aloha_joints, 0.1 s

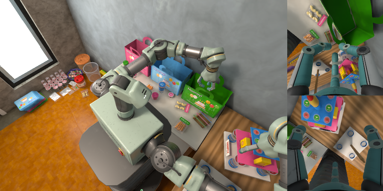R joints 130 80 -93 117 -146 149 -41, 369 -472 376, 24 -18 -95, -95 -26 -19, 142, tips 0 -82 147, 71 41 147, -71 41 147. L joints 104 -1 -86 68 -120 110 40, 548 -94 303, 13 -10 -99, 99 11 12, 22, tips 0 19 145, 16 -9 145, -16 -9 145. Torso joints 321. Base. Camera -115 -270 1033, 38 43 -82, 75 -67 0
[1.807, -0.017, -1.500, 1.194, -2.090, 1.925, 0.704, 0.15, 0.000, 0.019, 0.145, 0.016, -0.009, 0.145, -0.016, -0.009, 0.145, 2.261, 1.398, -1.627, 2.050, -2.549, 2.606, -0.707, 1.00, 0.000, -0.082, 0.147, 0.071, 0.041, 0.147, -0.071, 0.041, 0.147, 0.321, 0.000, 0.000, 0.000]

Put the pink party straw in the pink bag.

[1.812, -0.151, -1.492, 1.096, -2.096, 1.883, 0.691, 0.19, 0.000, 0.022, 0.146, 0.019, -0.011, 0.146, -0.018, -0.011, 0.147, 2.261, 1.397, -1.627, 2.051, -2.549, 2.607, -0.705, 1.00, 0.000, -0.082, 0.147, 0.071, 0.041, 0.147, -0.071, 0.041, 0.147, 0.321, 0.000, 0.000, 0.000]
